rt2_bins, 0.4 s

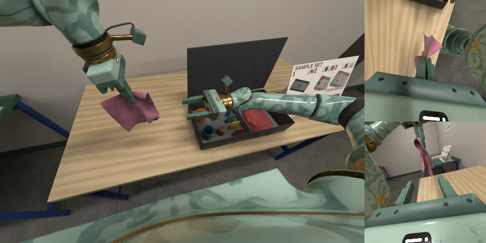R 394 -104 275, 2 100 -1, 100 -2 0, 62. L 405 65 357, 0 -13 -99, -100 2 0, 3. Base. Head -14 55. Camera 122 -18 604, 56 -14 -82, -24 -97 0

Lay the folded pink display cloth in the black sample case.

0 133 163 143 128 129 128 112 128 128 128 128 128 128 255 128 128 128 128 128
